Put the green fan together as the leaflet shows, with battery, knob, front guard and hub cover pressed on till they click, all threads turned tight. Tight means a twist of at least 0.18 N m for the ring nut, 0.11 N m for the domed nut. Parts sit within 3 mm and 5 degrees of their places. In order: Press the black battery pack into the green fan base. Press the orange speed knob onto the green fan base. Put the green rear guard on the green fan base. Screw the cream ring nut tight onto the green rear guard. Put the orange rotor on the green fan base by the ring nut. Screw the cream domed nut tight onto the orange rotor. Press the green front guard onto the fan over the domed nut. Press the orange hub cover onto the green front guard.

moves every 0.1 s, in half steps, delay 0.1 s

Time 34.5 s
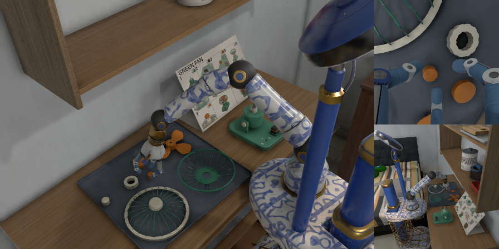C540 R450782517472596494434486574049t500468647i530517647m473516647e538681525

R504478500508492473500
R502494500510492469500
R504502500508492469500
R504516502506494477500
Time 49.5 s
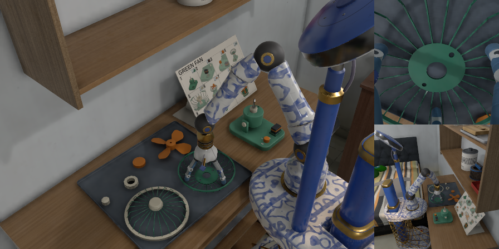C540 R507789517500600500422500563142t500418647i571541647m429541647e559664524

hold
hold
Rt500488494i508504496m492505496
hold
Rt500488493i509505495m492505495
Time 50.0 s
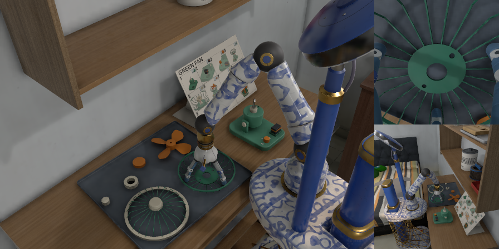C540 R507790517500600500422500563142t500413644i574543645m426543645e558664524

Rt500489493i508505495m492504495
Rt500489492i508504495m493504495
Rt500489492i507504495m492504494
Rt500490491i505503496m494504495
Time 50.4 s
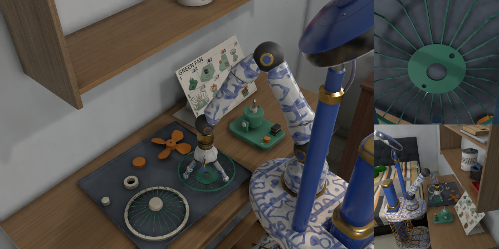C540 R507790517500600500422500563142t500398635i584548640m416548640e558664523

Ri504502497m494504495
Rt500494494i504502496m494504494
Rm494504494
Rt500495496i502503497
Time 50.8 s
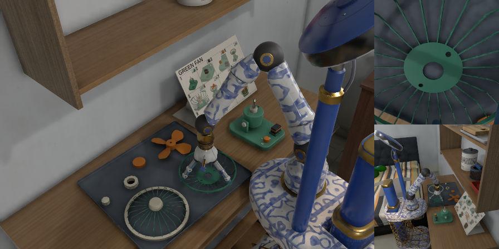C540 R507790517500600500422500563142t500392629i588550636m411551635e558664523

Ri503504496m494506493
R500496500i505506494m494506493
R500484500t500495496i506507493m495507493
R502470502
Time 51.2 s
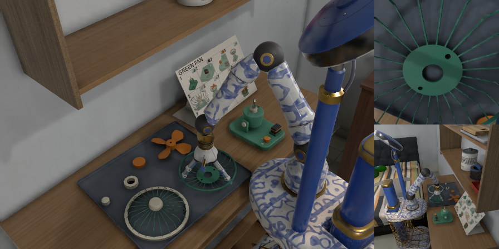C540 R507789517500600500422500563142t500391629i588552635m408554632e559664523

R509448511500502500500e542476493
R518426523e561466485
R533412541e578460474
R547408558t500503502i506499496m499496502
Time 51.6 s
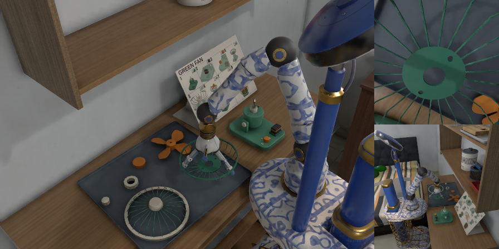C540 R510776521500600500423500564142t500388627i591555632m407557629e567659521

R558414574t500504503i508498495m500494503
R563420579t500505504m500494503
R565428583i505499496m499495501
R567432587500498500500t500501500i502501497m497500498
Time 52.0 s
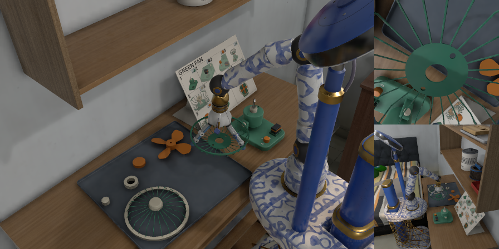C540 R522758537499600500423499563142t500393630i598553628m407551632e584651510

R569438591t500497497i499504499m496504495
R571442591
R574448592500500498500t500494496i496504502m500506497
R576452596t500494495i495503503m501506498
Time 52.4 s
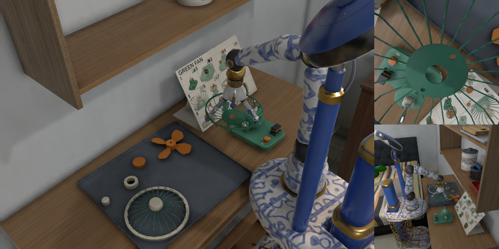C540 R538745556499600500422499562142t500393630i596555628m405552630e589649502

R576460598t500494495i495502503
R574470596t500495496m500505498
R565488585i501500499e528514552
R554506568i504499497m499502498
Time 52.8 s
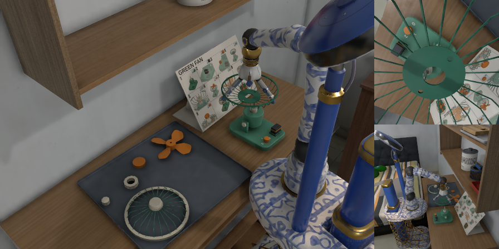C540 R554737576499600500422500562142t500389627i592556632m405557629e593650508

R534522543
R516530521t500502502m500496502
R504526506t500504503i503500498m499494502
R500518500t500504503i503501497m499494502
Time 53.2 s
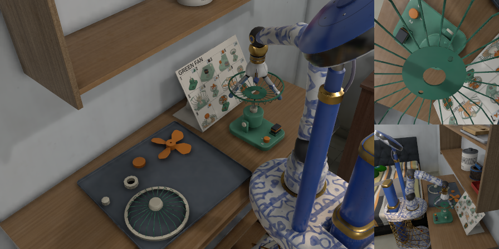C540 R561742584500600500422500563142t500388627i595554630m406556629e597653516

Rm499495501
Rt500501500i501501499m499499499
Rt500499498i500502499m499503497
hold
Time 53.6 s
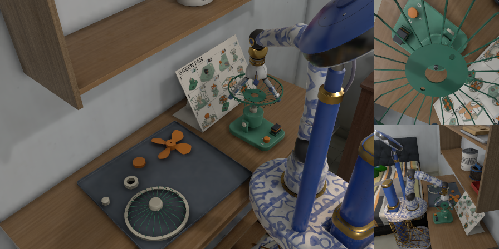C540 R561744584500600500422500563142t500393630i596555629m406550632e597653517

R500502500t500496497i498500501m500506498
R500510500i499500501m503505500
R502522500t500496497i500500501m505504502
R502534502t500496497i501500500m504503502
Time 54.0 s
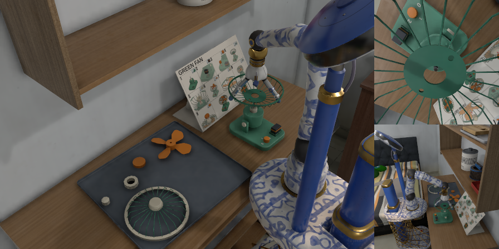C540 R561745584500600500422500563142t500391628i594554630m408555631e597653517

R500542504500500498500t500496497i501500499m502500503
R500542502i502502497m500497502
R500536500
R502524500
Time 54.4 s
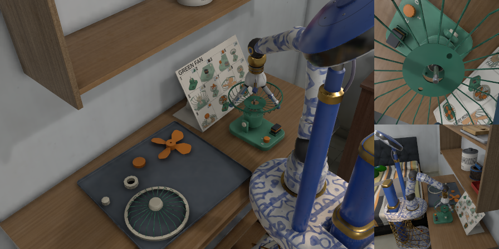C540 R561754585501600500422501563142t500388627i594553632m409554633e598655522

R500514500t500502501i502503497m497500497
R500506500t500503502i502504497
Rt500503502i501504497
Rt500503502m496503496
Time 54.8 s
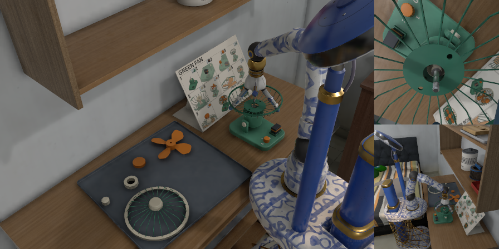C540 R561757585501600500422501563142t500391629i594555631m408552633e598656524

Rt500501500i502502497m496504495
R500500500t500498498i503500497m496504495
R496506500
R494512498
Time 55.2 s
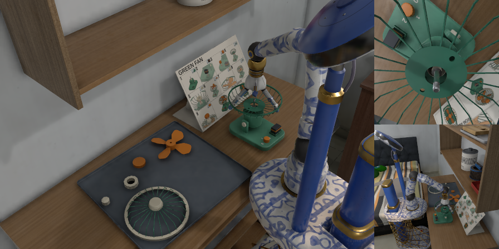C540 R561757585501600500422501563142t500393630i594556630m406555630e598656524

R496514498
R500514500
R500516500
R500516500
